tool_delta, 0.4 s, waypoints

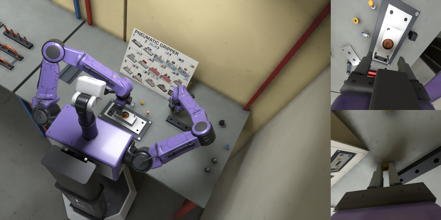R 257 1525 781, 0 100 0, 53 0 -85, 19. L -42 1404 724, 0 100 0, -31 0 -95, 74. Base. Camera 1547, 12 88 45, 99 -13 0

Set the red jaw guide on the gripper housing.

R499499485500500500481 L395476518500500415500 B500500500
